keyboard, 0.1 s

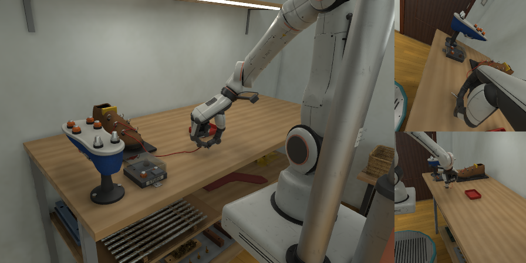R 51 416 885, 0 100 1, -96 0 -28, 0, tips 24 56 155, 27 74 157, 9 62 97, -14 59 86, -30 57 78. Base. Camera 445, 2 37 93, 100 -4 0

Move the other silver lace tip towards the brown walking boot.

> a6 r1 s2 q2
